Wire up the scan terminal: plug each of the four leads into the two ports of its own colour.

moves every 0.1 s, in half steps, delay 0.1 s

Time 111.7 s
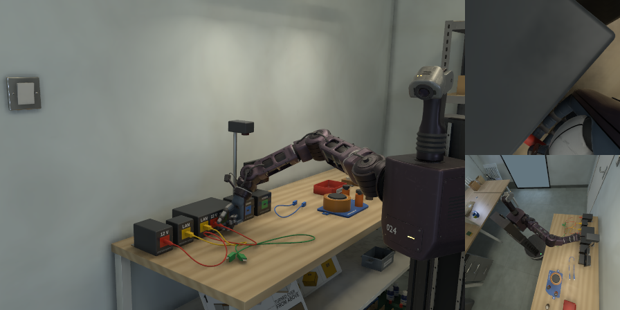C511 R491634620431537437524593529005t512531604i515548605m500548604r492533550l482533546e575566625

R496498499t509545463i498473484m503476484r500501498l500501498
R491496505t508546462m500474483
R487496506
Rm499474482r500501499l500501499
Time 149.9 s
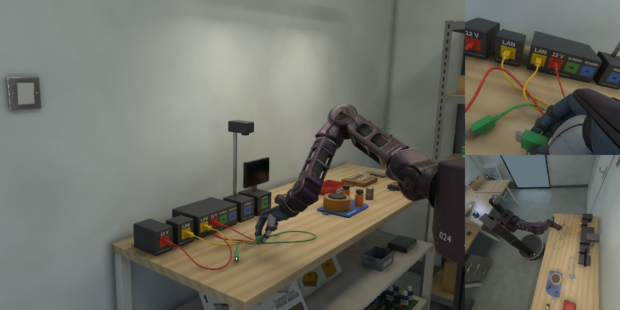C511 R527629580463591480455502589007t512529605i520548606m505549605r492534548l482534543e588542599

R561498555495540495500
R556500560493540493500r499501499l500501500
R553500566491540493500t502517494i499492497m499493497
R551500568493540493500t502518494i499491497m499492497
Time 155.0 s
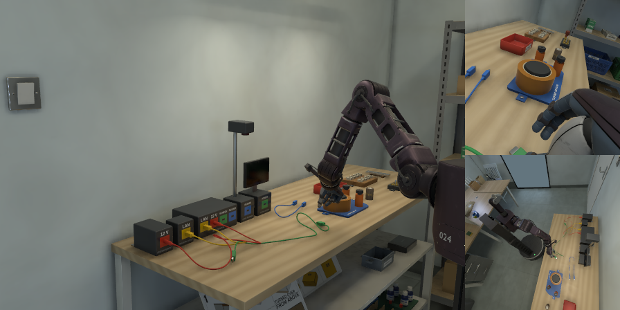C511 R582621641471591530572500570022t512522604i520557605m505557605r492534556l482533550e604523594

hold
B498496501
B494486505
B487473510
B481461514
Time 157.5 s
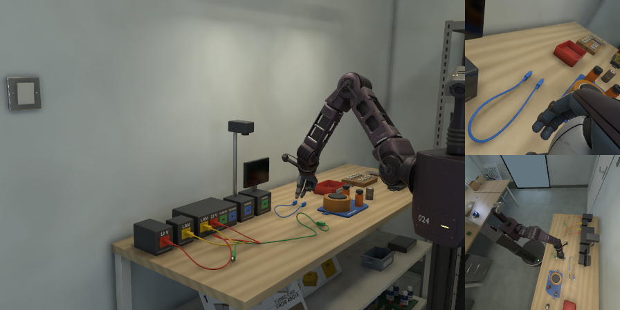C511 R560618653476597496539514591022t512522604i520557605m505557605r492534556l482533550e599518618

R436496426471442494500
R436498424474440496500
R436500424476440499500
R438500423479440503500
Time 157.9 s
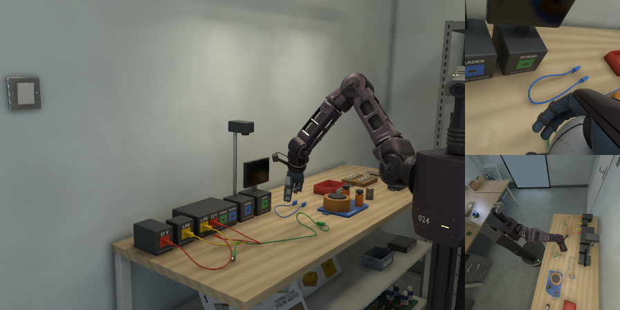C511 R547617637487594470502531595022t512522604i520557605m505557605r492534556l482533550e601522623

R436500424481438505500
R438500425482438510500
R438500425484438512500
R440500425488440514500
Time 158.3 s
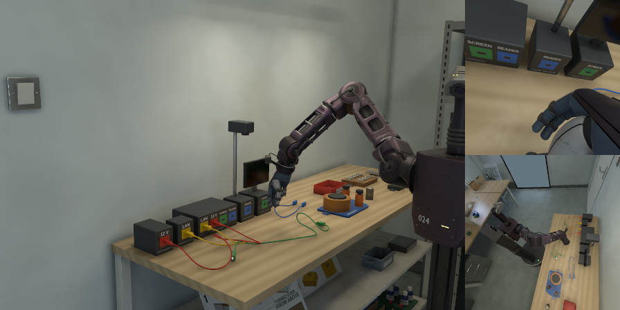C511 R535617621500589455462542582022t512522604i520557605m505557605r492534556l482533550e600531630

R440500425490440517500
R440502423491440521500
R440500425493442523500
R440502423494442525500
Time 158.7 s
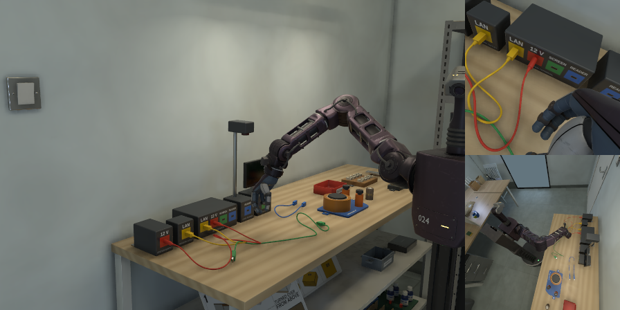C511 R523617607509586451427540556022t512522604i520557605m505557605r492534556l482533550e594542634

R442502423496442528500
R442506423500444532500
R444512425501446535500
R447526428503448537500
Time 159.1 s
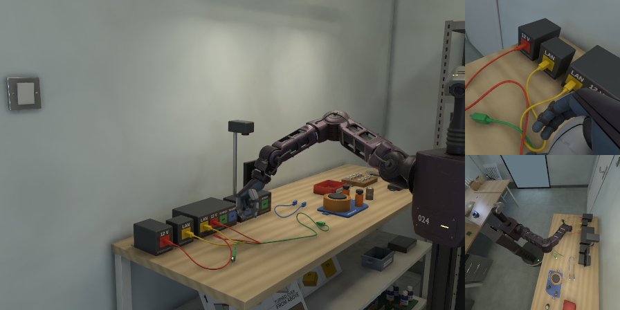C511 R511618592511588453405524522022t512522604i520557605m505557605r492534556l482533550e586557636

R453538435503452537500
R463544446502462529500
R475540462501476518500
R487524480501490510500
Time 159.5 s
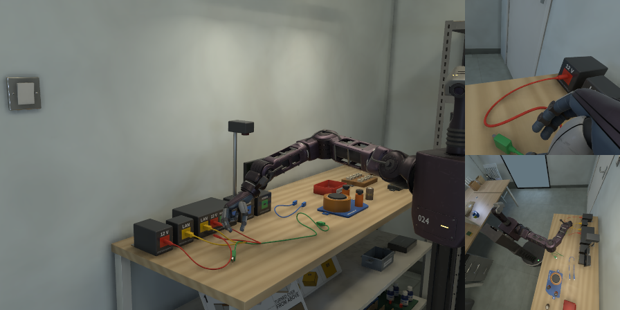C511 R502625580506590457400503492022t512522604i520557605m505557605r492534556l482533550e579572634

hold
hold
R502498498500500500500
hold
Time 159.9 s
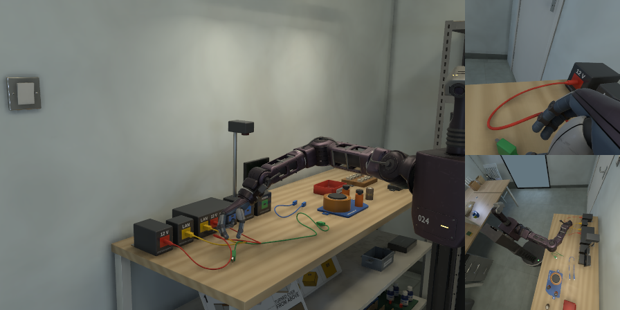C511 R501627578504590458401500489022t512522604i520557605m505557605r492534556l482533550e579573634

hold
R504510486502512498500
R506522473502526498500
R507528465502532498500
R507526467500532500500
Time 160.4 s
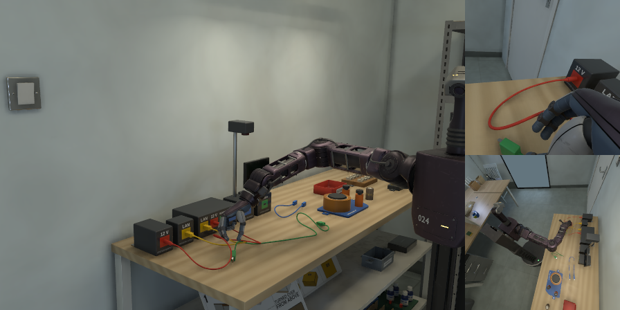C511 R502630575501591458400501500022t512522604i520557605m505557605r492534556l482533550e578576633

R506530475500524502500
R504534482500514502500
R503534492500506502500
R502532498
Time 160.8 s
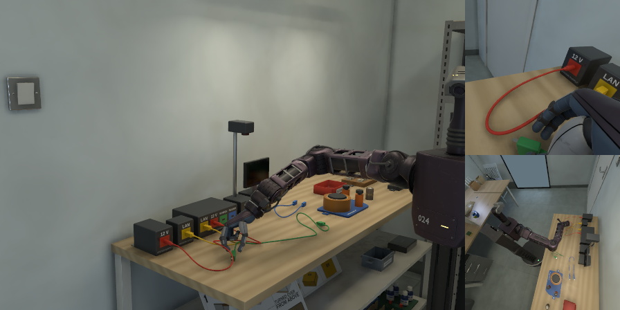C511 R502637571494591458401500514022t512522604i520557605m505557605r492534556l482533550e576582631

R500520500
R500508498
hold
hold
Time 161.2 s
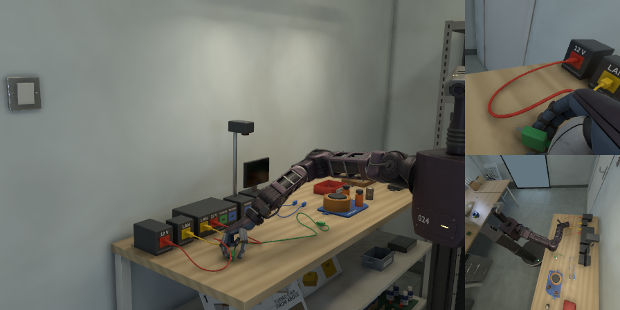C511 R502640571494591458401500515022t512522604i520557605m505557605r492534556l482533550e576583631

hold
hold
R504500499
hold
hold
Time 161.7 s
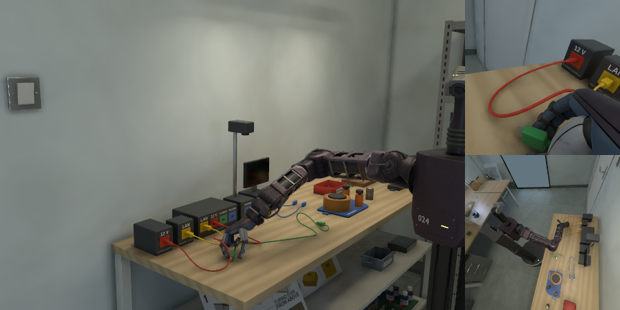C511 R503640571494591458401500515022t512522604i520557605m505557605r492534556l482533550e576583631

hold
Rt500505500i500495500m500495500
hold
Ri500495500m500495500
Rt500504500i500494500m500495500
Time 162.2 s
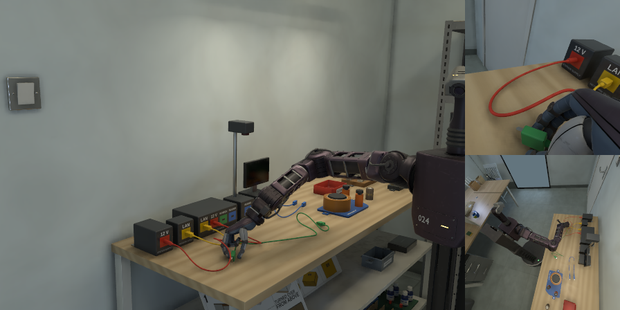C511 R503640571494591458401500515014t513526604i520553605m506553605r492534556l482533550e576583631

Rt500504500i500494500m500495500
Rt500504500i500494500m500495500
Rt500503499i499497499m500499499
Rt501509497i498495498m499497498r500500498l500500499
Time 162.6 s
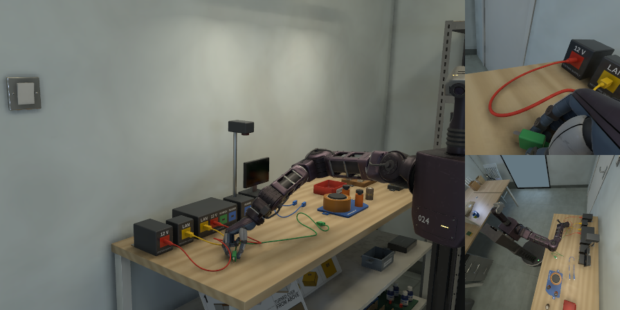C511 R503640571494591458401500515009t512527605i521548606m506549606r492534556l482533550e576583631

Rt502516494i498493496m499494496l500500498
Rt501512496i499494497m499495498r500500497
R500486498l501500498
R500460498t501510497r500500498l501500498
